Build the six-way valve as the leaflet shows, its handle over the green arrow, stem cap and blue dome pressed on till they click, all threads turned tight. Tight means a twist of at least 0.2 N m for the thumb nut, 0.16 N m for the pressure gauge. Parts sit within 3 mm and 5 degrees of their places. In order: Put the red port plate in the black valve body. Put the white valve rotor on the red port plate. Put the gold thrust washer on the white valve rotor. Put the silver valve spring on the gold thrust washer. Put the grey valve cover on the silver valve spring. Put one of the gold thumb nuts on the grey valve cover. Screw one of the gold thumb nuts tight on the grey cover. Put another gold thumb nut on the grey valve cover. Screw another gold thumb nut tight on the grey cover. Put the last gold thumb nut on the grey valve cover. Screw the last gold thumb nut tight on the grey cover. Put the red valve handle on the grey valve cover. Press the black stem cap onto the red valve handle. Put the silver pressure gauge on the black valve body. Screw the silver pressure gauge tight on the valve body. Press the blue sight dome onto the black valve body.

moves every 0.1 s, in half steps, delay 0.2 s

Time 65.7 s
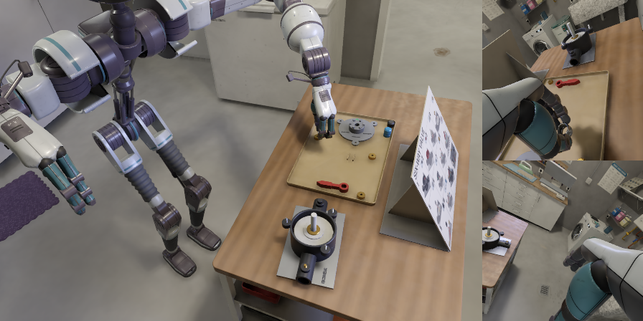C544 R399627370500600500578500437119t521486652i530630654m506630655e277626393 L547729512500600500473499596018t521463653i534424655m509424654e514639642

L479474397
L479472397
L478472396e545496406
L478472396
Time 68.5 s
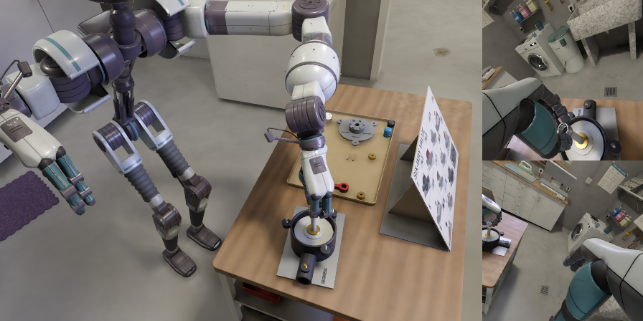C544 R399627370500600500578500437119t521486652i530630654m506630655e277626393 L526703406500600503473497596018t522462653i534424654m509425654e538636543

L499518502
L501522503
L502532501
L502544501
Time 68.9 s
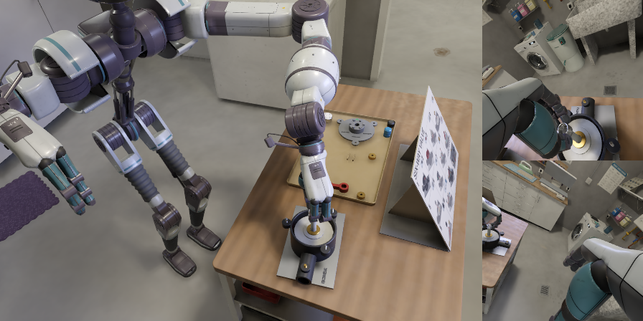C544 R399627370500600500578500437119t521486652i530630654m506630655e277626393 L526708406500600504473497596018t522462653i534424654m509425654e538637542

L499552502e499524497
L499552502e498522495
L499546502e497520496
L500532500
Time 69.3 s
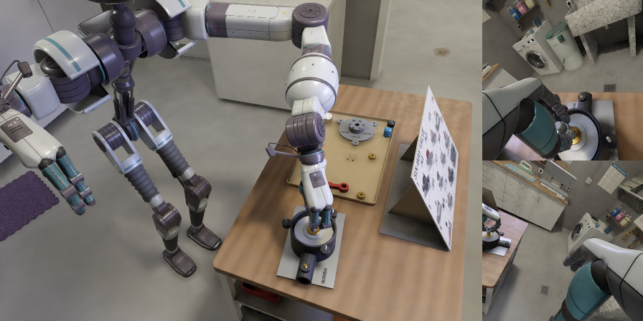C544 R399627370500600500578500437119t521486652i530630654m506630655e277626393 L526717406500600504473497596018t522462653i534424655m509425654e538642542

L500520500
L500510500
L500502500
hold
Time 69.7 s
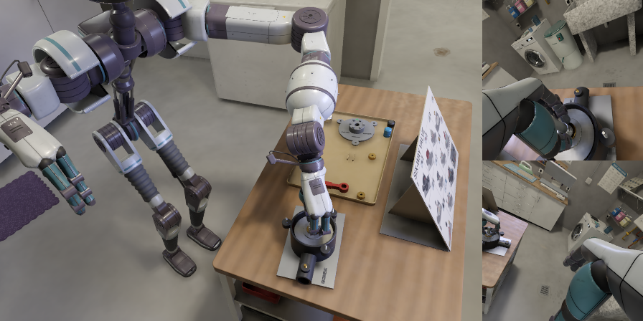C544 R399627370500600500578500437119t521486652i530630654m506630655e277626393 L526723406500600504473497596018t522462653i534424655m509425654e538645541

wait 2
Lt500491498i499504499
Lt500495499i500502499m500502499
L500500500t501500500i500501500m500501500
Lt500501500i500499500m500499500
L500498500
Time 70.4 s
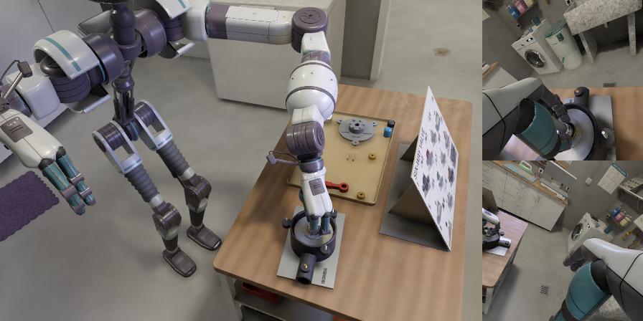C544 R399627370500600500578500437119t521486652i530630654m506630655e277626393 L526723406500600503473497596018t522463653i534424655m509425654e538645541

Lt500501500i500499500m500498500
L500498500i500498500m500498500
L500490500t500505500i500494500m500494500
L500478500t500508500i500491500m500490500
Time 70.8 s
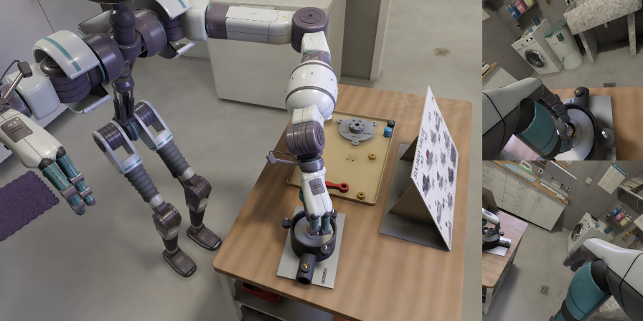C544 R399627370500600500578500437119t521486652i530630654m506630655e277626393 L526723406500600504473497596021t522464653i534423655m509424654e538645541

L503458504500498500500t499510500i500489500m500488500
L505438512t499511500i500489500m500488500e506464514
L509428521500496500500t500511500i500489500m500489500e508458524
L514432530500494500500t500511500i500489500m500489500e508462531
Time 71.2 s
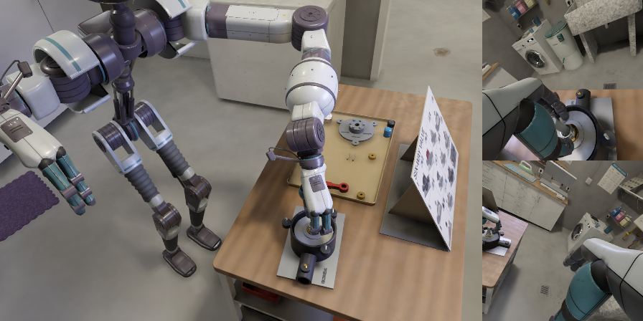C544 R399627370500600500578500437119t521486652i530630654m506630655e277626393 L526718407500600503472497596038t522472653i534414655m509414654e538643542

L517452541500492500500t500510500i500490500m500490500
L526474550500488500500t500506500
L530496563500486500500
L538512579502482501500e508500576
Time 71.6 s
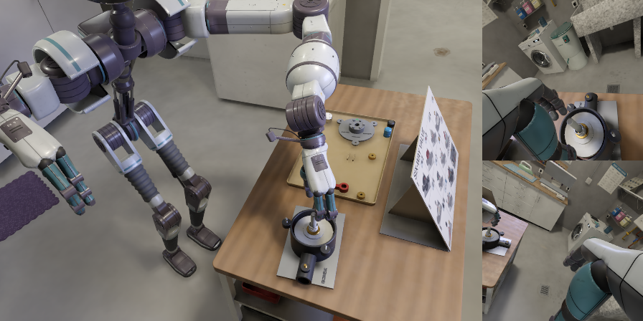C544 R399627370500600500578500437119t521486652i530630654m506630655e277627393 L528706411501600503469497595061t521483654i534402655m510401654e540636549

L544520593500480500500e506502589
L546520598500480500500e502504591
L547524601500478500500e498508594
L549522600500478500500e495508592
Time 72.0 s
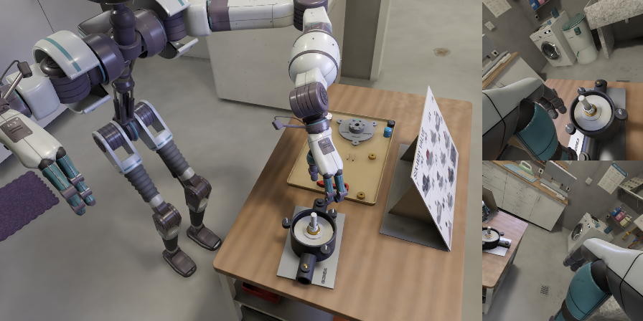C544 R399627370500600500578500437119t521486652i530630654m506630655e277626393 L536706428500600503457498590070t521487654i534397655m510397654e541636564

L549524600500478500500e491508595
L547522599500478500500e488506588
L547520599501478498500
L547522601503478499500
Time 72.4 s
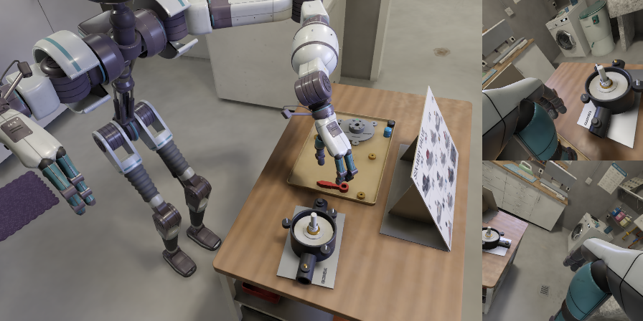C544 R399627370500600500578500437119t521486652i530630654m506630655e277626393 L544710446500600502445499584070t521487654i534397655m510397654e540638584

L547522601502478501500
L549522600500478500500e474502584
L549522600500478500500e473496583
L547522601500478500500e470498579
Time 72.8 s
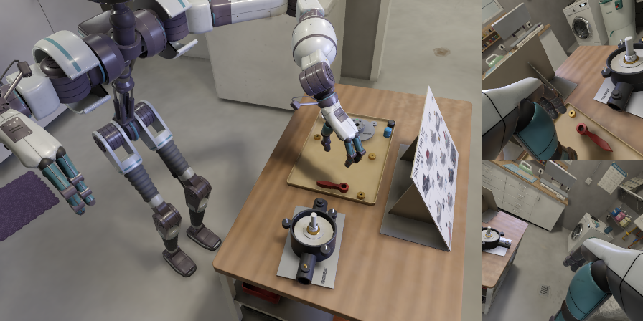C544 R399627370500600500578500437119t521486652i530630654m506630655e277626393 L554715467500600502433499574070t521487654i534397655m510397654e535640602

L547522601500478500500e467502575
L547522599500478500500e466502575
L549522600500478500500e466502566
L547524601500478500500e465500563
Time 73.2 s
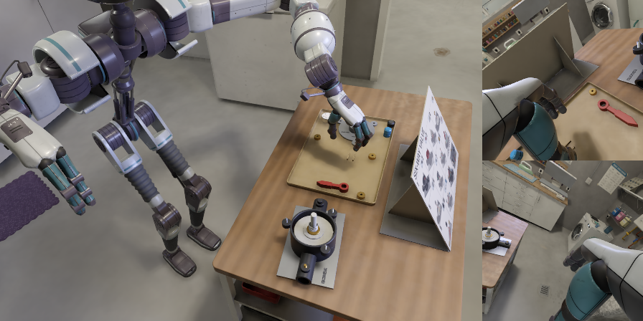C544 R399627370500600500578500437119t521486652i530630654m506630655e277626393 L563719488500600501422499562070t521487654i534397655m510397654e529640619

L549520600501478498500e465498558
L547522599501478498500e465498554
L546520594500480500500e466494552
L541518587500482500500
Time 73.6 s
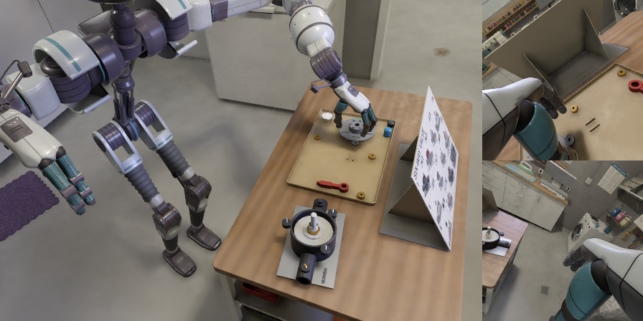C544 R399627370500600500578500437119t521486652i530630654m506630655e277626393 L574724511500600501412499548070t521487654i534397655m510397654e521640632

L532516569500484500500
L524510549500488500500
L513506527
L505502512
